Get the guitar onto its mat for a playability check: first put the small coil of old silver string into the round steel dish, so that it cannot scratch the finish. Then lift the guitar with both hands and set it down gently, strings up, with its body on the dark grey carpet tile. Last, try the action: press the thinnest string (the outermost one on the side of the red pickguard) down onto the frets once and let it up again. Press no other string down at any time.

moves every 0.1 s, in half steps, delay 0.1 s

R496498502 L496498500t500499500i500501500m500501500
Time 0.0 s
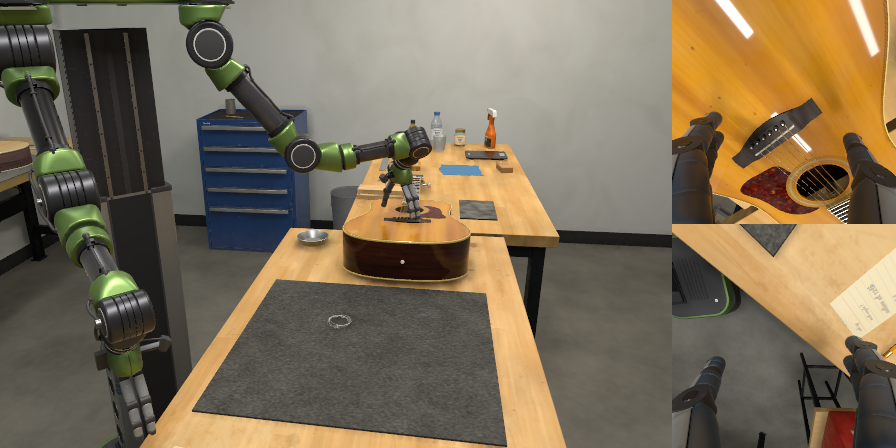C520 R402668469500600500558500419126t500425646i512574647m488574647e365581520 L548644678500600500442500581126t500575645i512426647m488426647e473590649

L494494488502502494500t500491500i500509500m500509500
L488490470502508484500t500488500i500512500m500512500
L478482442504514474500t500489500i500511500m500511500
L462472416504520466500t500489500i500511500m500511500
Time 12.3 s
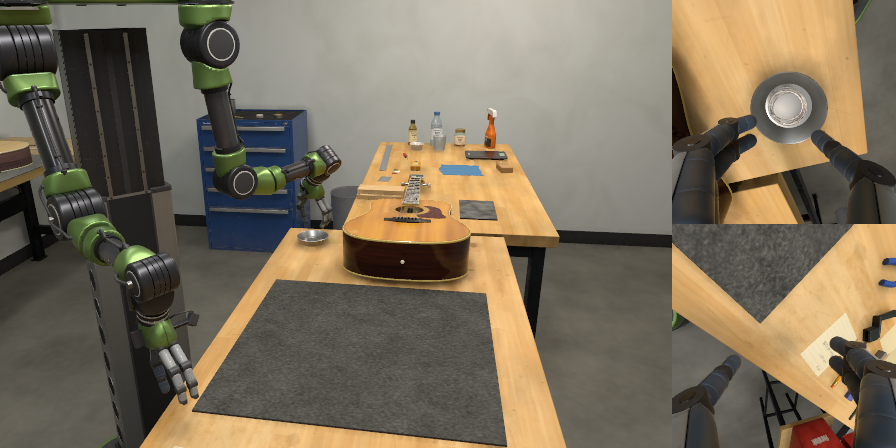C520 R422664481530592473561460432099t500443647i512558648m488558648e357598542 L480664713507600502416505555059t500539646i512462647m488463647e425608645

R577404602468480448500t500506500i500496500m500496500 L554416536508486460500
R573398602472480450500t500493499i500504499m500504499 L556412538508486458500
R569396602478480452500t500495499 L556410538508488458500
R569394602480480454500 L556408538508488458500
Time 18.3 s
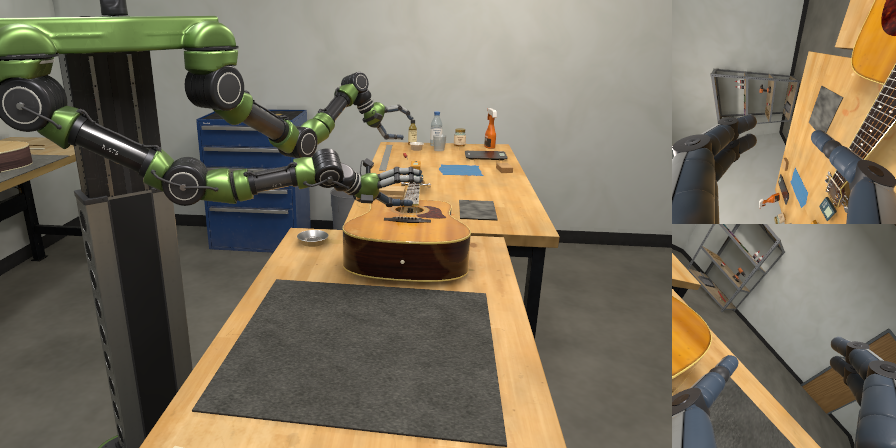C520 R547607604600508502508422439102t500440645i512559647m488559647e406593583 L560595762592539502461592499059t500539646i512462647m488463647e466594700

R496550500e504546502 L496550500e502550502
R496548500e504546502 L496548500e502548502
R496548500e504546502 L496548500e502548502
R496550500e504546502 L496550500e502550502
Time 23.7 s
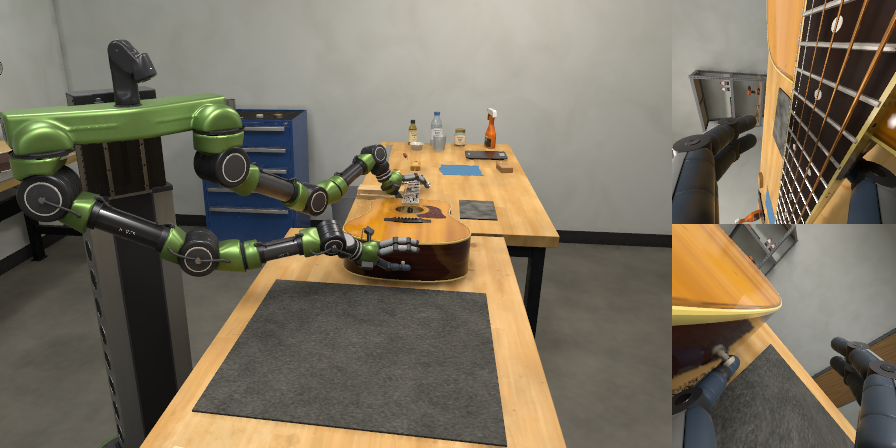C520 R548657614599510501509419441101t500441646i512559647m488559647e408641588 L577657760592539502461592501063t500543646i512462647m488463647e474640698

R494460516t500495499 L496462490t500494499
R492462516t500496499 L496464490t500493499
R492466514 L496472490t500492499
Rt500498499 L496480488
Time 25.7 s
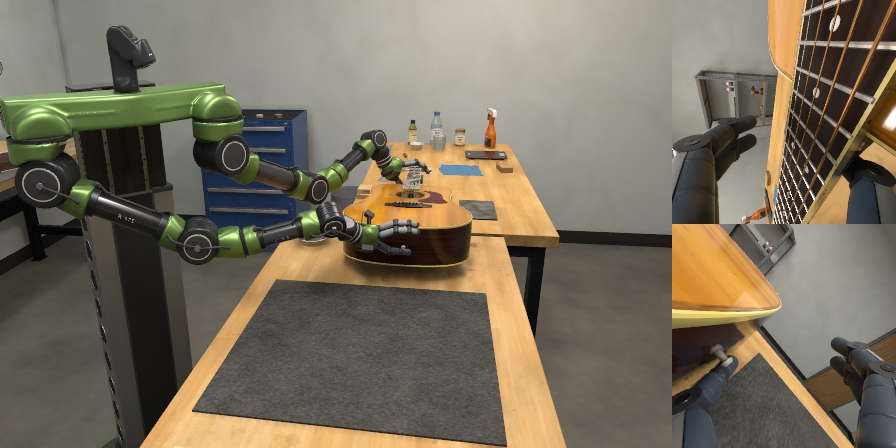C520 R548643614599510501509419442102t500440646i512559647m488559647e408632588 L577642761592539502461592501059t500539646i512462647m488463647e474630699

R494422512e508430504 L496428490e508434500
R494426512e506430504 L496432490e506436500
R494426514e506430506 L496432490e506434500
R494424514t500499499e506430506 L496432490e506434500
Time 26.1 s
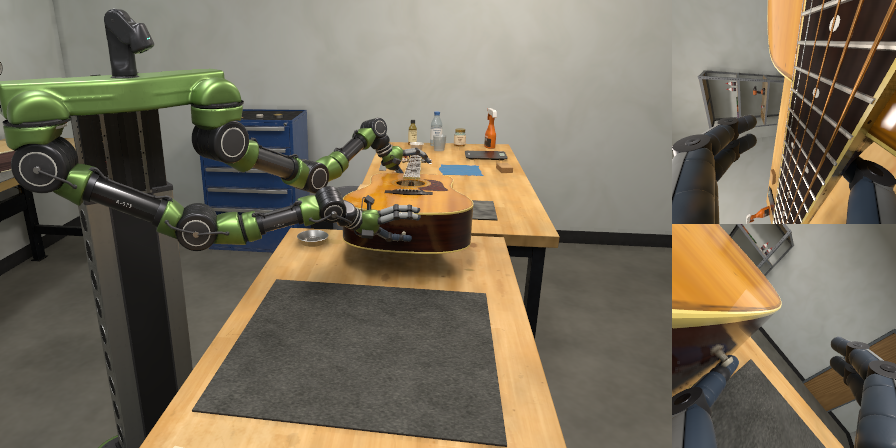C520 R548633614599510501509419442102t500440646i512559647m488559647e408623588 L577632760592539502461592501059t500539646i512462647m488463647e474621699

R494424514e508430506 L496430490t500494499e508434500
R494422514e508430506 L496430490e508434500
R494424512e508430506 L496430490e508434500
R494424512e508430506 L496432490t500495499e506434500
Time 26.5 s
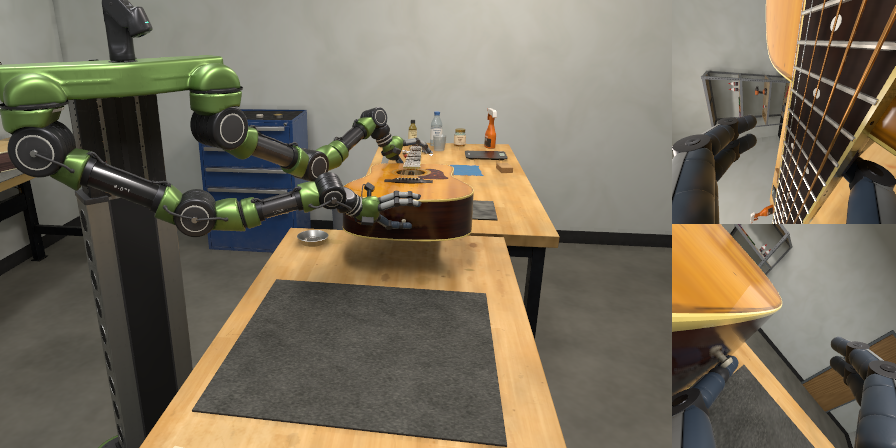C520 R548624614599510501509419442102t500440645i512559647m488559647e408614588 L577622760592539502461592501059t500538645i512462647m488463647e474611699

R494426512e508430506 L496432490e506436500
R494426514e508430506 L496432490e506436500
R494426514e508432506 L494432490e506436500
R494426514e508432506 L494432490e506436500
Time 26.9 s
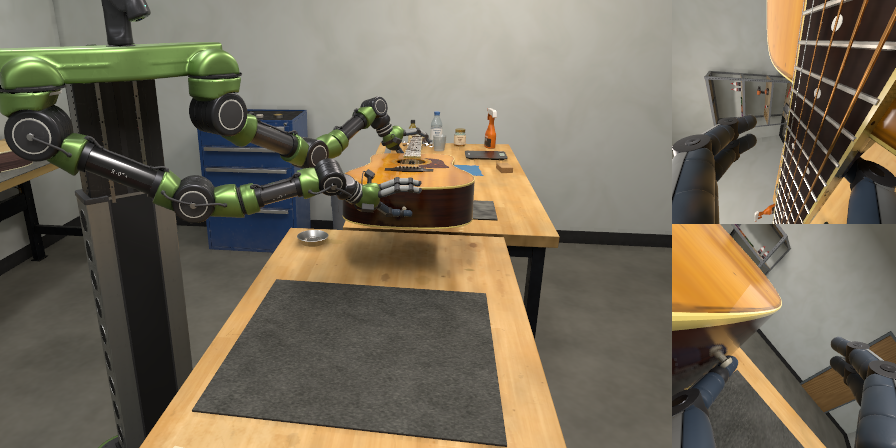C520 R548615614599510501509419442102t500440645i512559647m488559647e408605588 L577613760592539502461592501059t500539645i512462647m488463647e474602699

R494428514e506432506 L494436490t500495500e506436500
R494430514e506432506 L496438490e506436500
R494436514e506432506 L496444490e506438500
R494444514e506440506 L496452490e506448498
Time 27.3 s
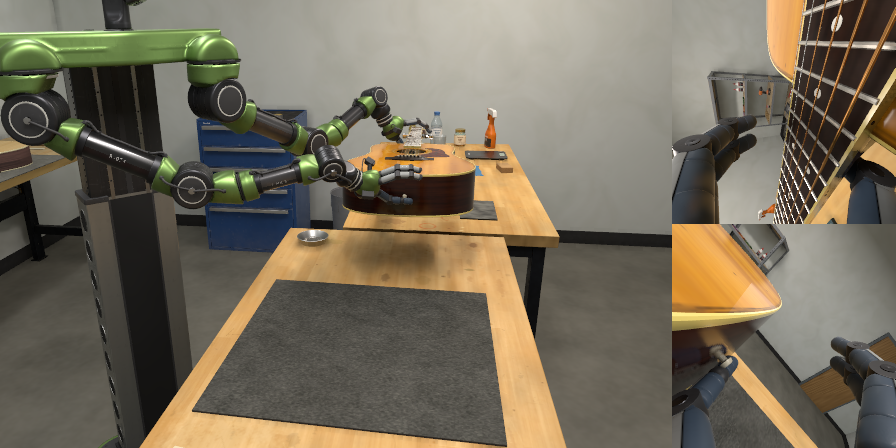C520 R548606614599510501509419442102t500440645i512559647m488559647e408595588 L577605760592539502461592501060t500540646i512462647m488463647e474593699

R492458512t500499501e506456506 L496466490e506462500
hold
hold
Lt500494499
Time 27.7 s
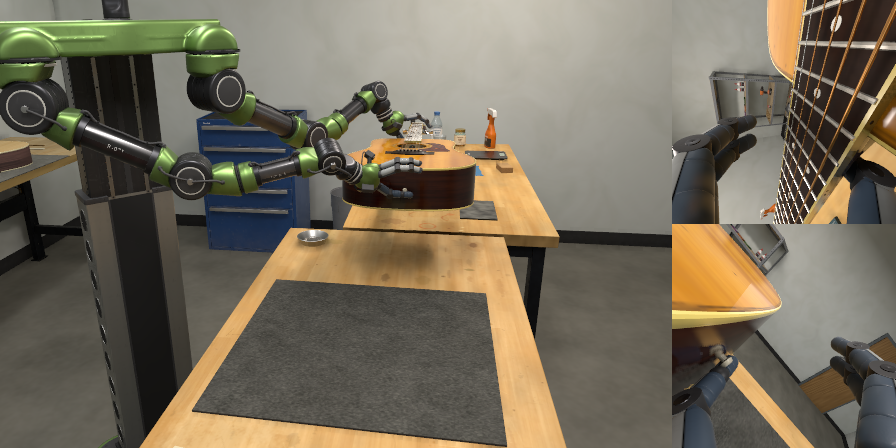C520 R548603614599510501509419442102t500440646i512559647m488559647e408590588 L577601760592539502461592501060t500540646i512462647m488463647e474588699

L494486490
R494478514 Lt500493499
hold
hold
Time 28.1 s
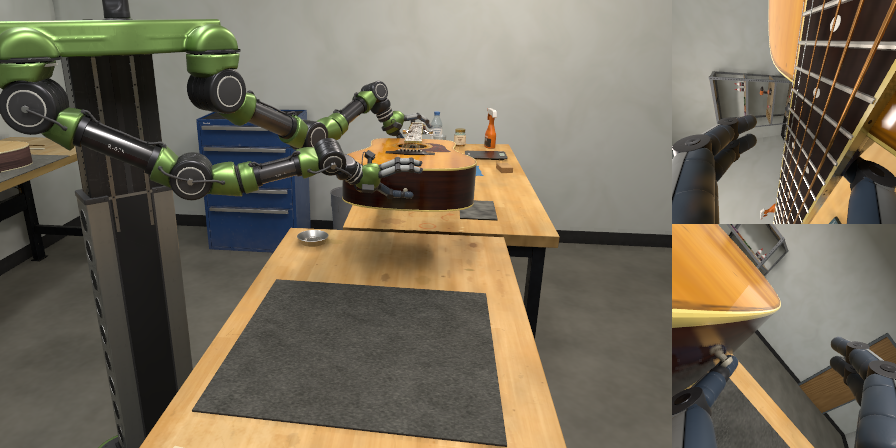C520 R548603614599510501509419442102t500440646i512559647m488559647e408590588 L577601760592539502461592501060t500539645i512462647m488463647e474588699

R490480504 L494486480t500494500
R486482494t500499499 L492486470
R480486480510500498500 L492486454496500500500
R476488468 L490486442
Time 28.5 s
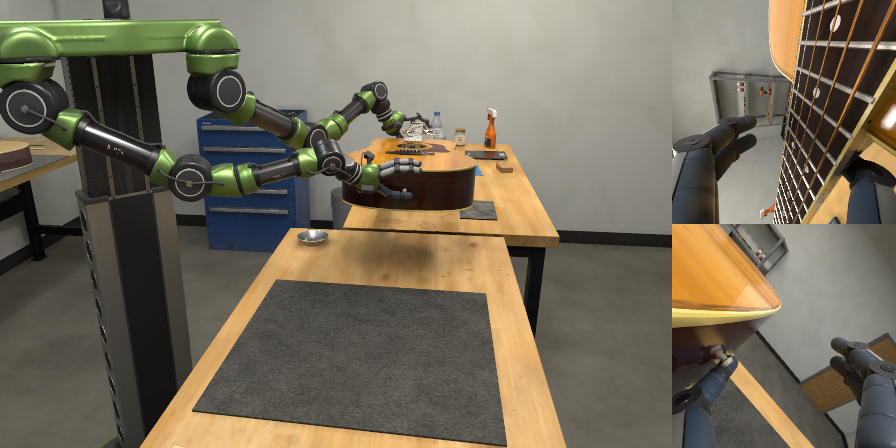C520 R548603612599510501509419442102t500440646i512559647m488559647e407591587 L577601759592539502461592501060t500539646i512462647m488463647e474589698

R472494456510502496500 L488488428496502500500
R468500446508502496500 L486496416496502502500
R464510432508504496500 L487506404496504502500
R460518422508504496500 L487518392
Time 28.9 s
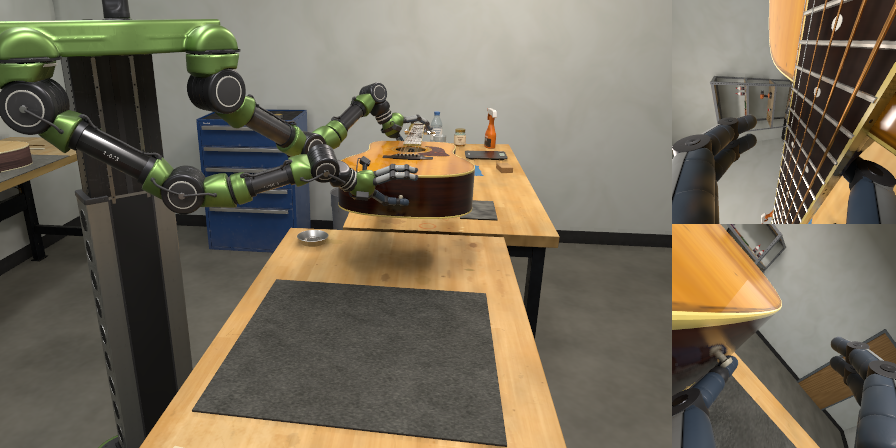C520 R544605602599510500508419442102t500440645i512559647m488559647e404597583 L576601748592538500462592502059t500539646i512462647m488463647e473596693

R456528410510506496500 L485530380494504502500
R453536402 L483542372494504502500
R451544398508506496500 L481552366496504500500
R451550396508506496500 L481558364496506500500
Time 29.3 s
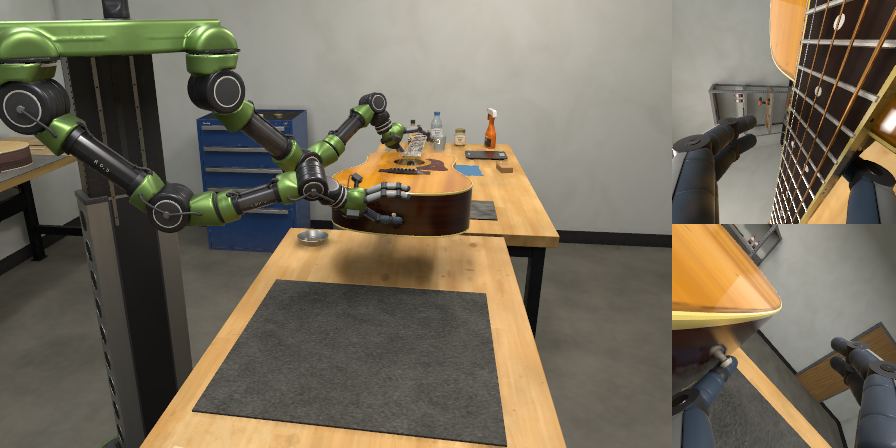C520 R537613585599510496506419441102t500440645i512559647m488559647e397606576 L574608730592539497461592503059t500539646i512462647m488463647e470607684

R453556396508506496500 L481564364t500495499
R453560396508506496500 L481566366496506502500
R453562396508506496500t500500501 L481568366
R453562396 L481568366496504502500
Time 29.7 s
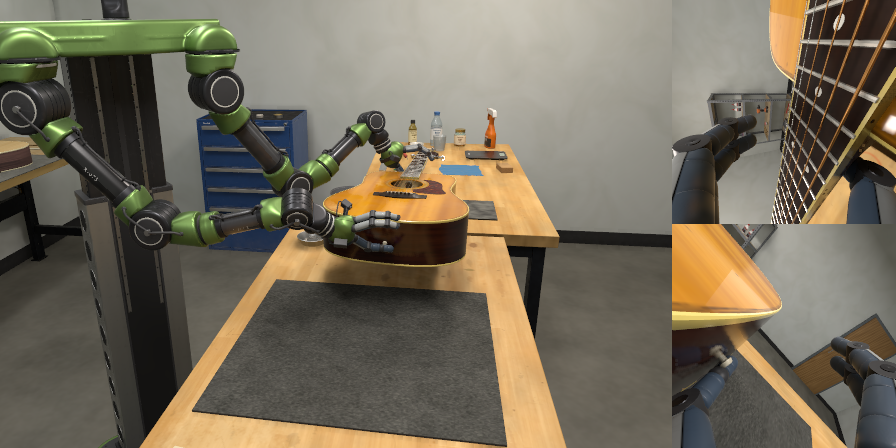C520 R529625566599510493504419442102t500440645i512559647m488559647e389614569 L572620709592538494462592505060t500539645i512462647m488463647e463619670

R453558396508506496500 L481566364494504502500
R453556396508506498500 L481564364494506502500
R453552396508506498500 L481558364
R455546396508506496500 L479552364496506502500
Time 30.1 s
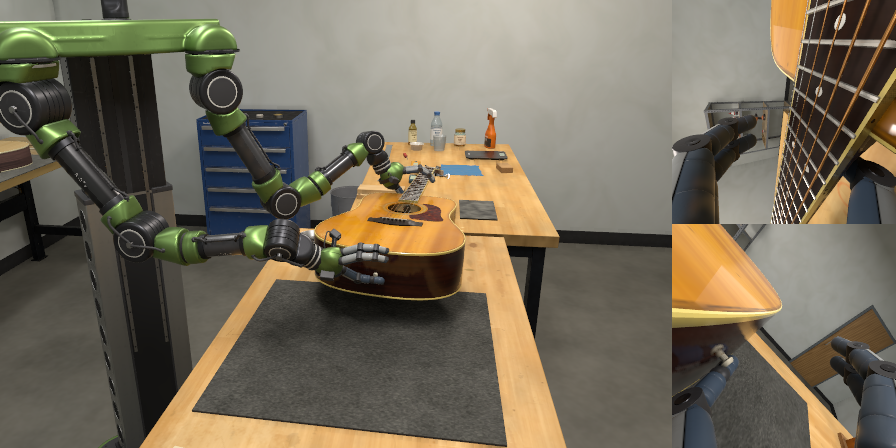C520 R522638547599510489502419441101t500440646i512559647m488559647e382619563 L570633688592539490462592506060t500539645i512462647m488463647e454628658

R455536396508506496500t500499499 L479544364
R455528396508506496500 L479534364496504502500
R457516396508506496500 L479522364496504502500
R457506396508506496500 L479510364496506502500
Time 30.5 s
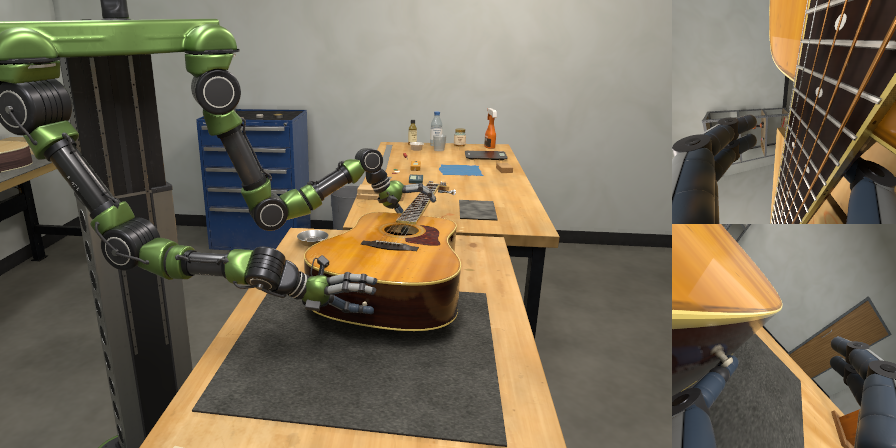C520 R514646528598510485499419441102t500440645i512559647m488559647e377621556 L567642667591539488462592507060t500539645i512462647m488463647e446633649

R457496396 L479502364494506502500
R455490396508506496500 L479496364494504502500
R457486396t500499500 L479492364494504502500
R457486398508506496500 L479490366496504502500
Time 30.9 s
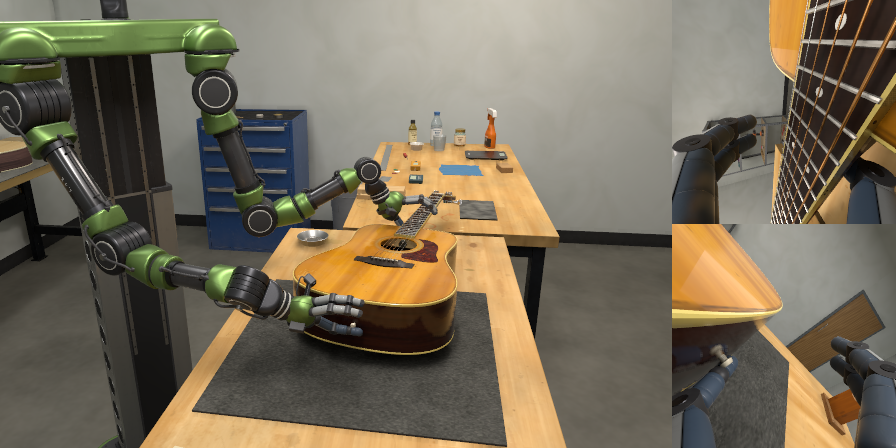C520 R507648509598510482497419442102t500440645i512559647m488559647e375621550 L565644646591539484462592509060t500539645i512462647m488463647e440635642

R459486402508506496500 L479492370496504502500
R460488408 L479498378496504502500
R466492418508504496500 L481506388494504502500
R470498430508504498500 L483510400
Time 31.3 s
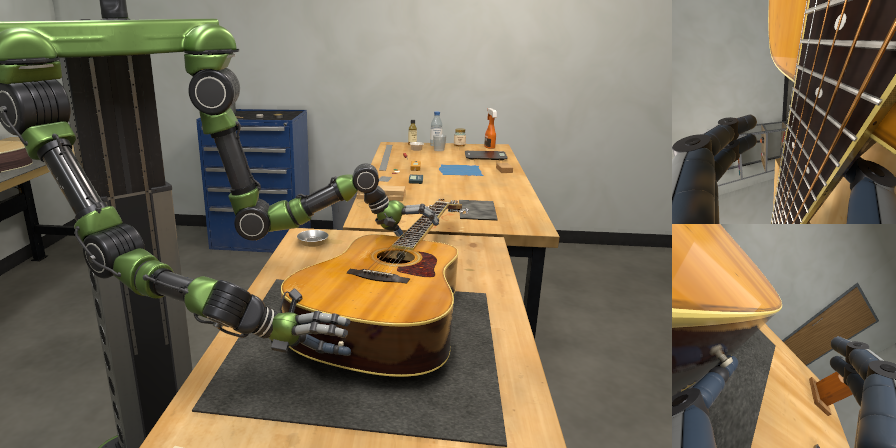C520 R499648491597509479495419442102t500440645i512559647m488559647e373620543 L563645626590539481462592510060t500539645i512462647m488463647e437636638

R474500442 L484516414496502502500
R478502454508502496500 L484520428496502502500
R482504466508502496500 L486522442
R488502476 L488520454
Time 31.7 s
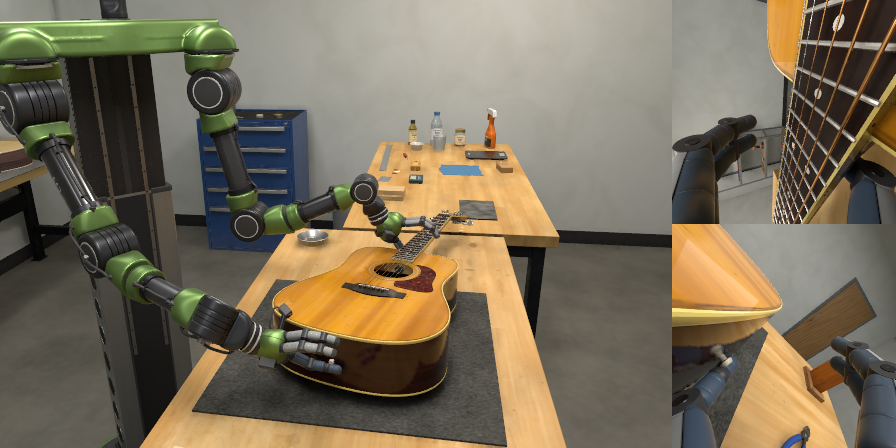C520 R495651479597510477494419442102t500440645i512559647m488559647e373617537 L561649613590539479463592511060t500539645i512462647m488463647e435636636

R494502490 L490518468496500502500
R498502500t500499501 L490514480
R500502508 L492512490
R502502510 L492510494
